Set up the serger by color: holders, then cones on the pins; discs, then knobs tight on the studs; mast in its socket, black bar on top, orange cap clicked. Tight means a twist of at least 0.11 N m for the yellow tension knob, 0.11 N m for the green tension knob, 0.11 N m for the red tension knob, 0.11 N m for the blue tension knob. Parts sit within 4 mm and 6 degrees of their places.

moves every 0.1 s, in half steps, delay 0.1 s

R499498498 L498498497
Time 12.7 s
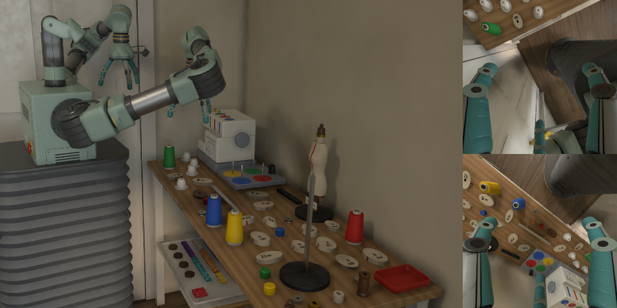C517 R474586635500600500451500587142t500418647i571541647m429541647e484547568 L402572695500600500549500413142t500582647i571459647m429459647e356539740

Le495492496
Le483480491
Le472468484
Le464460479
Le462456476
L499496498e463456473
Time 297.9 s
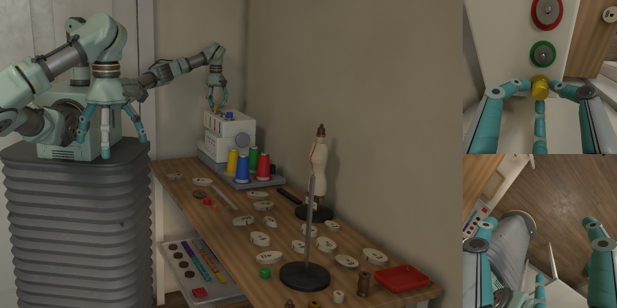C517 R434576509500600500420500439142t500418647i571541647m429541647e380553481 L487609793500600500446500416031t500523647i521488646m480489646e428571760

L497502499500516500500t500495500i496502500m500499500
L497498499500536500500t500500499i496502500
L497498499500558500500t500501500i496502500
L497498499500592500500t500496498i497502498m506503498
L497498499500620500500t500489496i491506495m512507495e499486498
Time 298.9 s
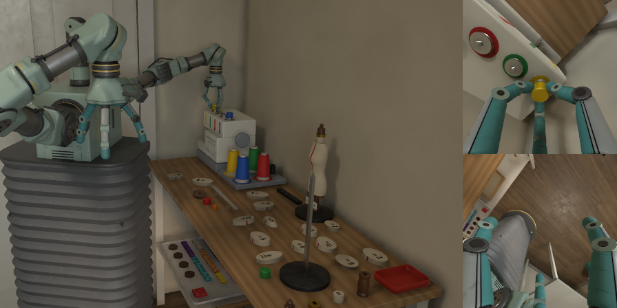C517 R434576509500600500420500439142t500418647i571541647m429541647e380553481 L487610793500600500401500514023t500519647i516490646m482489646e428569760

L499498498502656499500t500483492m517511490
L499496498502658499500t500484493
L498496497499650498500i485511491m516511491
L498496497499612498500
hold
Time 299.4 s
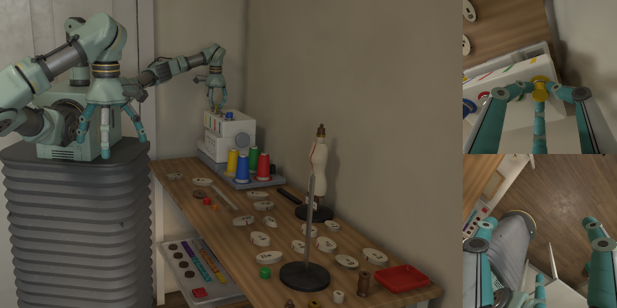C517 R434576509500600500420500439142t500418647i571541647m429541647e380553481 L487610793500600500460500592023t500519647i516491646m483490646e427568760

L500496496500528500500
hold
L500496496500502500500
hold
Lt500488495i489509494m512509494
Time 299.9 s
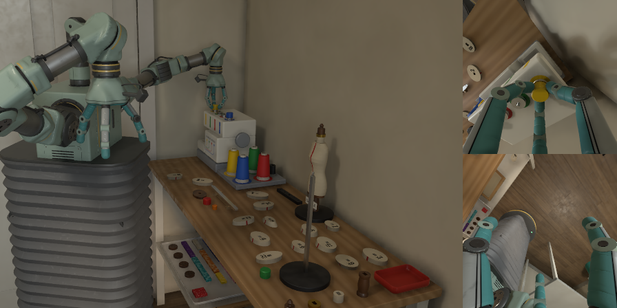C517 R434576509500600500420500439142t500418647i571541647m429541647e380553481 L487610793500600500479500598023t500520647i516491646m483490646e427568760

L500492496499496498500t500496498i496503498m504503498
L500488496499494498500t500501500i501500500m499500500
L499488498499484498500t500502500i502499500m498499500
L499488498500468500500t500502500i502498500m497498500
L498492497500436500500t500503500i502498500m497498500
L496496498500402500500m498499500
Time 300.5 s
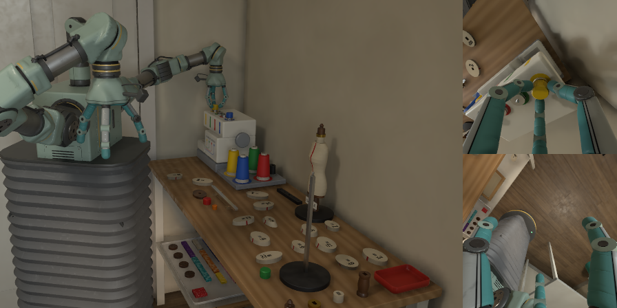C517 R434576509500600500420500439142t500418647i571541647m429541647e380553481 L487609793500600500466500594030t500524647i519489646m480488646e428567759

L496498498500378500500
L496498500500366500500
L497496499500362500500t500500499i501499500
L497496499500360500500m499500500
L497496499500358500500i501499500
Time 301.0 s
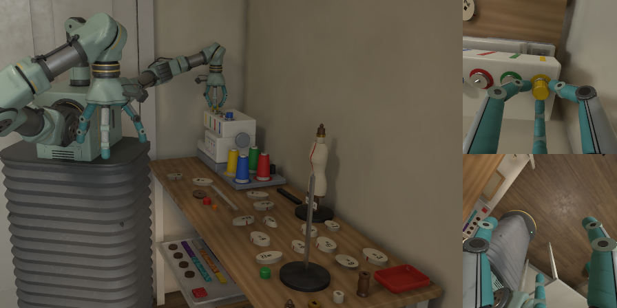C517 R434576509500600500420500439142t500418647i571541647m429541647e380553481 L487609793500600500407500536033t500525647i521488646m479488646e428569760

L497496499500360500500i501499500
L497496499500360500500
L497496499500360500500e502496499
L497498499500360500500
L496498498500366500500
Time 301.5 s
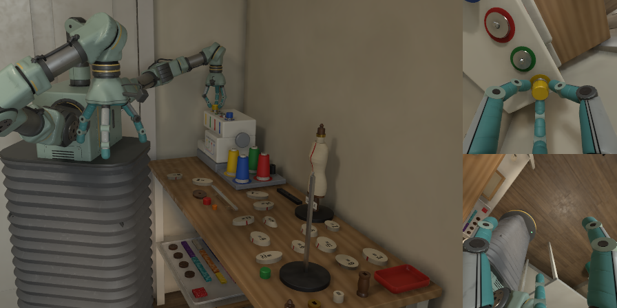C517 R434576509500600500420500439142t500418647i571541647m429541647e380553481 L487609793500600500415500447034t500525646i522487646m478488646e428570760

L498496497500400500500
hold
L497496499
hold
L497496499500498500500
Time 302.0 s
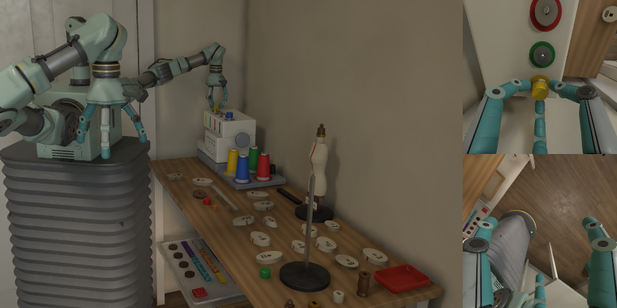C517 R434576509500600500420500439142t500418647i571541647m429541647e380553481 L487609793500600500446500416034t500525646i522487646m478488646e428570760

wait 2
L497502499500502500500t500496500i497502500m503501500
L497506499500504500500i496502500m504502500
L497506499500510500500t500496500i496502500
L497502499500518500500t500496500i496503500m504502500
L498500497500536500500t500496500i496503500m499499500
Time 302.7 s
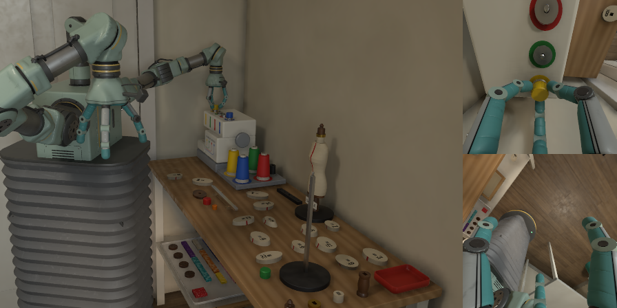C517 R434576509500600500420500439142t500418647i571541647m429541647e380553481 L487610793500600500444500417027t500521646i518489647m481489646e428570760

L496498498500558500500t500498499i497502498m504502498
L496498498500590500500t500493496i490506494m511506494
L497498499499620498500t500487493i484510490m519511490
L497498499499642498500t500491496i488508494m514508494
L497496499499652498500m513507494
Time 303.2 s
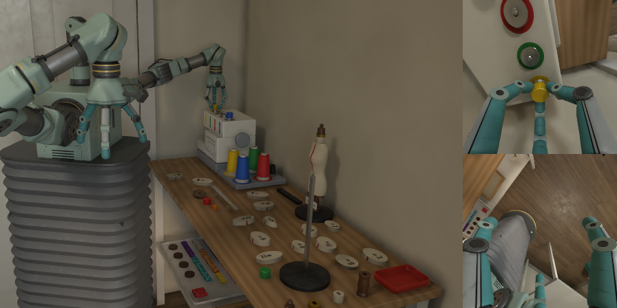C517 R434576509500600500420500439142t500418647i571541647m429541647e380553481 L487610793500600500411500454023t500519646i516490646m482490645e427570760

L497496499500656500500t500490495i487508493m515508493
L499498498500656500500t500488495i484509492m516509492
L499498498500658500500t500487494i482510490m518510490
L496496498500658500500m518510491
L497496499499658498500
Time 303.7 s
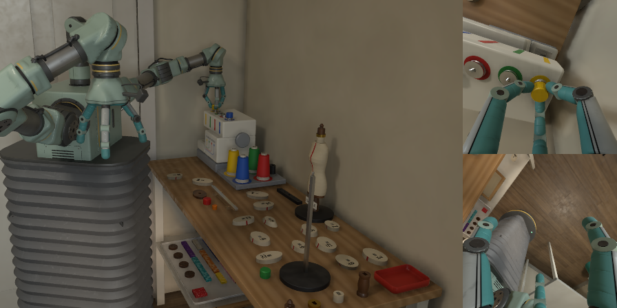C517 R434576509500600500420500439142t500418647i571541647m429541647e380553481 L487610793500600500415500553023t500519646i516491646m483490645e427569760

L497496499499650498500
L499496498499610498500
hold
L498496497502526499500
Lt500491496i488506494m512506494
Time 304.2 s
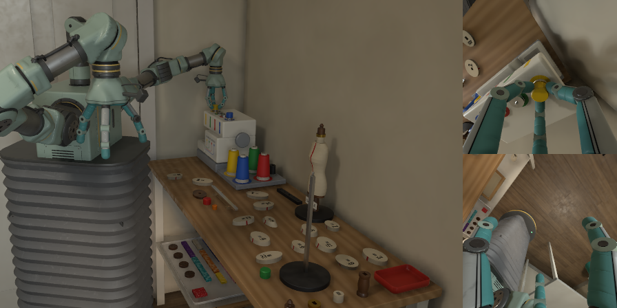C517 R434576509500600500420500439142t500418647i571541647m429541647e380553481 L487610793500600500477500597023t500519646i517491646m483490646e427569760

Lt500490496i487506494m513507494
Lt500488495i485507493m514508493
Lt500493497i491504496m509505496
L497492499t500498499i497501499m503502499
L497488499498496501500t500501500i501500500m499500500
L497488499500486500500t500502500i502499500m498499500
L498490497500470500500t500503500i502499500m498499500
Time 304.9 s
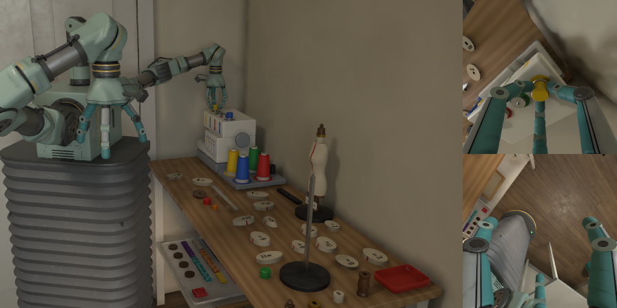C517 R434576509500600500420500439142t500418647i571541647m429541647e380553481 L487610793500600500478500597027t500521646i518490646m481490646e427568760

L498492497500436500500
L496496498500402500500m499499500
L497496499500376500500i502499500m499499500e503498498
L497498499500366500500t500501500i502498500m498499500
L499498498500362500500
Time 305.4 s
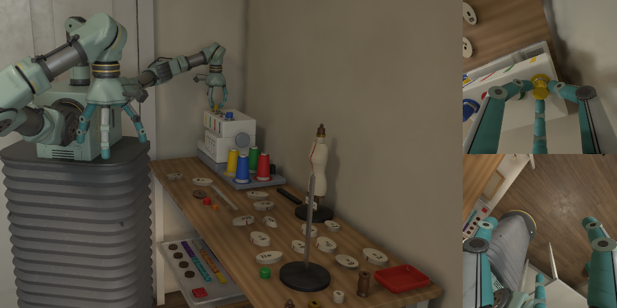C517 R434576509500600500420500439142t500418647i571541647m429541647e380553481 L487609793500600500432500574031t500524646i521489646m480488646e427568760

L499496498500360500500m499499500
L497496499500360500500t500501500
L497496499500360500500
L497496499500360500500
L496498498500360500500
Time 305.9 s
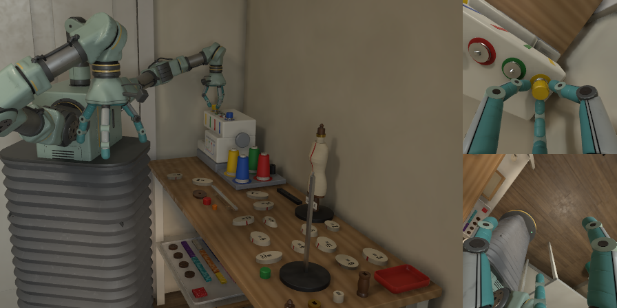C517 R434576509500600500420500439142t500418647i571541647m429541647e380553481 L487609793500600500400500491034t500525646i522487646m478487646e428570760

L496498498500360500500
L496498498500366500500
L497496499500400500500
hold
hold
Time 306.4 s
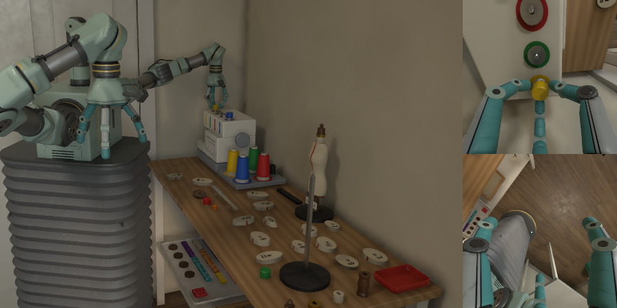C517 R434576509500600500420500439142t500418647i571541647m429541647e380553481 L487609793500600500441500419034t500525646i522487646m478487646e428571760

hold
L499496498500498500500
hold
hold
L496502498500502500500t500497500i497502500m503502500
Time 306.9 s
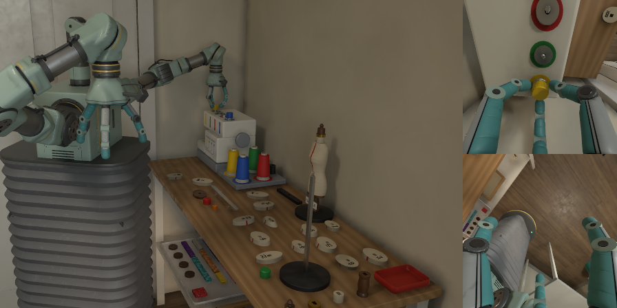C517 R434576509500600500420500439142t500418647i571541647m429541647e380553481 L487609793500600500446500416034t500525646i522487646m478487646e428571760

L496506498500504500500t500496500i496502500m504502500
L496506498500510500500t500496500i496502500m504502500
L497504499500518500500t500496500i496502500m501501500
L497500499500536500500t500496500i496502500m499500500
L497498499500556500500t500496500i500501500
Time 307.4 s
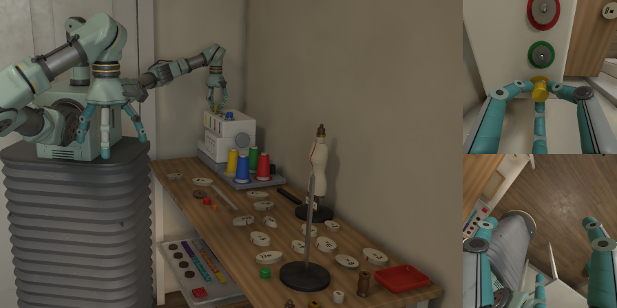C517 R434576509500600500420500439142t500418647i571541647m429541647e380553481 L487610793500600500439500421026t500520646i517489647m480489647e428571760

L497498499500582500500t500495498i493505496m509505496
L497498499500602500500t500490495i485510492m518509492
L497498499500616500500t500488493i483510490m520510490
L497496499499622498500t500488494i484509491m518509491
L497496499499624498500e499488498
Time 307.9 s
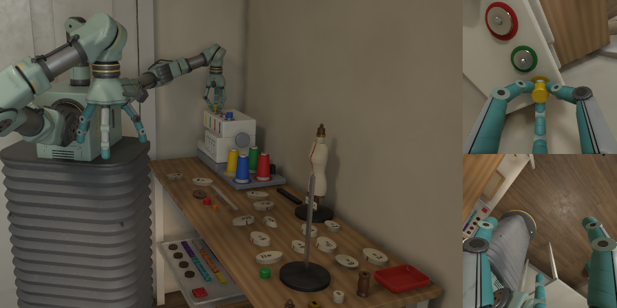C517 R434576509500600500420500439142t500418647i571541647m429541647e380553481 L487610793500600500404500472023t500519646i516491646m482490646e428571760

L497496499499622498500i485507492
L497496499500610500500t500486493i482509490m520509489
L497496499502594499500t500485493i481510489m521510489
L499496498500582500500t500484492i479512488m523511487
L499496498500576500500t500483492i479513487m525511486
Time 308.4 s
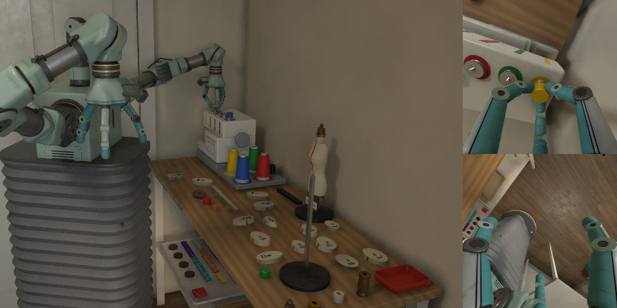C517 R434576509500600500420500439142t500418647i571541647m429541647e380553481 L487610793500600500409500542022t500519646i515490646m481492646e427570760

L500496500500574500500t500483491
L498496501500570500500m526509486
L500496500502558499500
L500496500502544499500
L499498498500488500500i482516487m527507486
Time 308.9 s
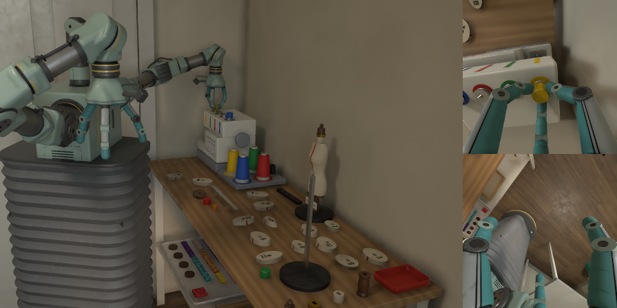C517 R434576509500600500420500439142t500418647i571541647m429541647e380553481 L486610793500600500434500575022t500519645i513489645m480493646e427569760

hold
hold
hold
Lm527507485
Lt500489495i488509493m517506492
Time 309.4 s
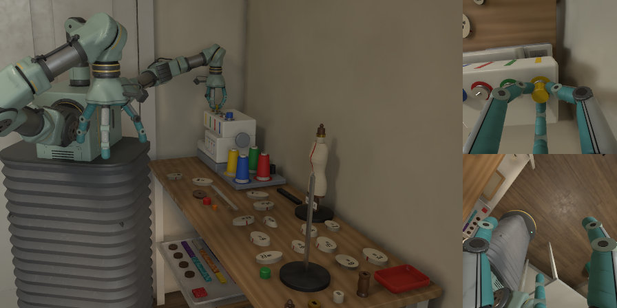C517 R434576509500600500420500439142t500418647i571541647m429541647e380553481 L486610793500600500426500568022t500519645i515491646m481491646e427569760

Lt500498499i498502499m503501499
Lt500501500i501499500m499500500
Lt500502500i502499500m498499500
L497498499t500503500i503498500m498498500
Lm498498500
hold
Lt500501500i503499500m500499500
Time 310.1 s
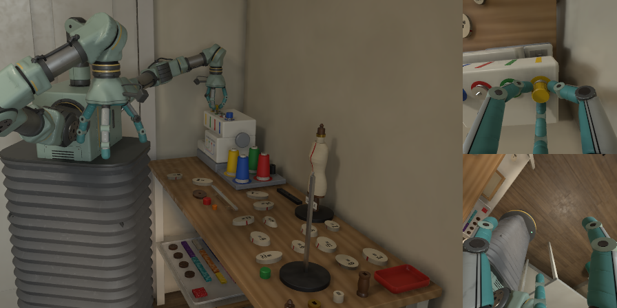C517 R434576509500600500420500439142t500418647i571541647m429541647e380553481 L487611793499600500427500568031t500523646i519488646m477490646e427569760

L497486499t500502500i503499500m500498500
L497460499
L498440485500506500500t500502501i502499501
L501432448500514500500
L502444410500522500500m500499500
L502464380500524500500
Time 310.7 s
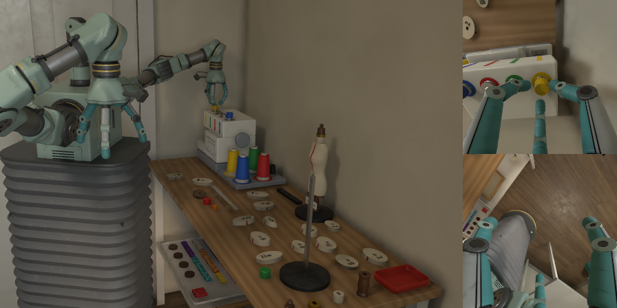C517 R434576509500600500420500439142t500418647i571541647m429541647e380553481 L487603790499600500429500570035t500526647i522487647m477488646e427566759

L502484363500524500500
L501498357500522500500
L501502355500522500500
L502504356498522501500
L502506356498524501500
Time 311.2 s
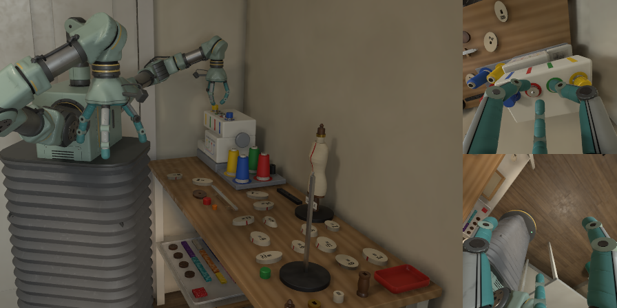C517 R434576509500600500420500439142t500418647i571541647m429541647e380553481 L488601764500600501441499581036t500526647i522487647m478487646e424569761

L504506355498524501500
L504506355497524499500
L504506355497524499500e536480483
L502506356497524499500
L502506356498524501500
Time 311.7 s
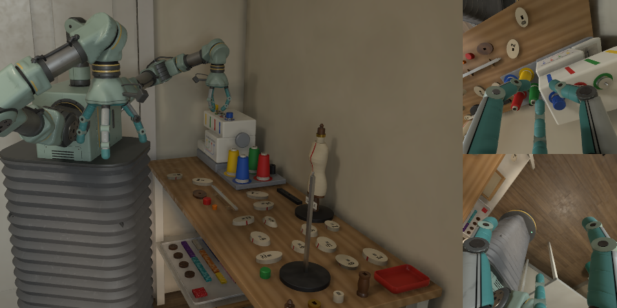C517 R434576509500600500420500439142t500418647i571541647m429541647e380553481 L490602736500600501454499589036t500526647i522487647m478487646e429567759

L502504363498522501500
L502504380498520501500
L503502407497514499500
L501502443
L498500473499504498500
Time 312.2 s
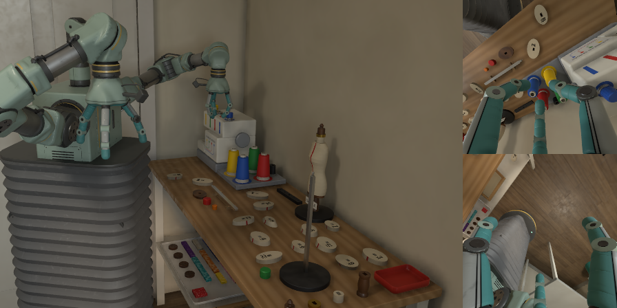C517 R434576509500600500420500439142t500418647i571541647m429541647e380553481 L491604712499600501467499594036t500526647i522487647m478487646e438563754

hold
hold
hold
hold
hold
hold
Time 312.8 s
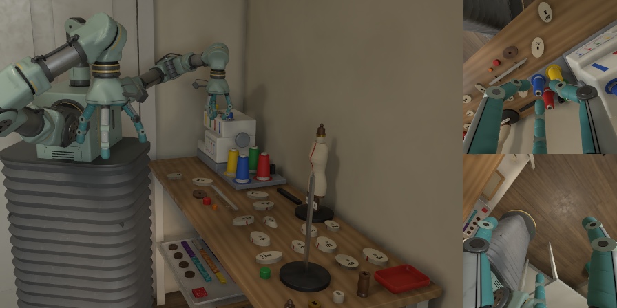C517 R434576509500600500420500439142t500418647i571541647m429541647e380553481 L491604710500600500468500595036t500526647i522487647m478487646e439563754

L499498503
hold
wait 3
B501498500
B505491500
B512479501
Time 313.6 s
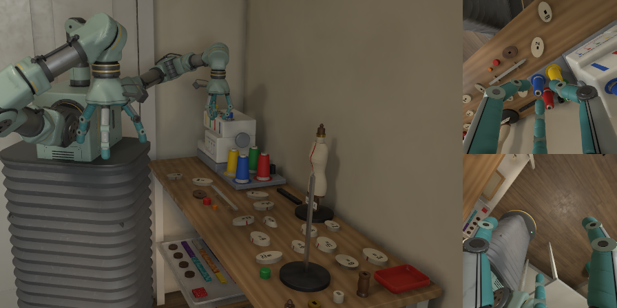C517 R434576509500600500420500439142t500418647i571541647m429541647e380553480 L491604710500600500468500595036t500526647i522487647m478487646e439563753

B520465501
B527454501
B531446501
B533443501
B533443501
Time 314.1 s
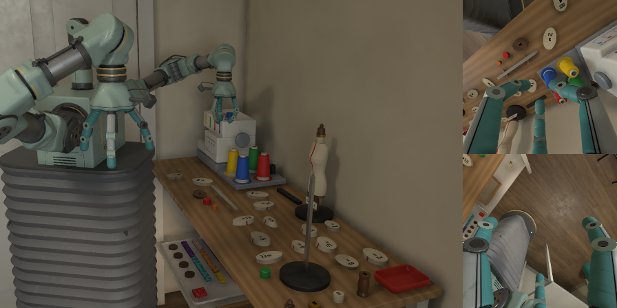C517 R444577487500600500421500439142t500418647i571541647m429541647e391553456 L500604689500600500468499595036t500526647i522487647m478487646e449563729

B531447501
B527453502
B522463501
B515474501
B507488500
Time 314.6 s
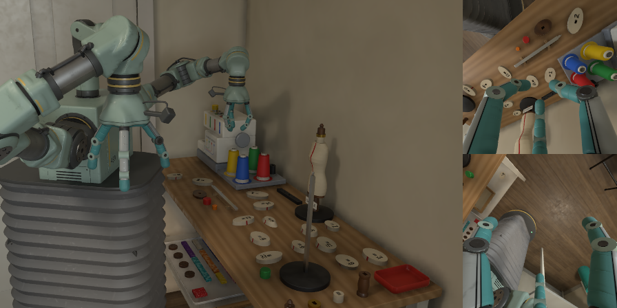C517 R454577462500600501421500439142t500418647i571541647m429541647e401553433 L510603664500600501467499594036t500526647i522487647m478487646e457564707

hold
hold
hold
hold
hold
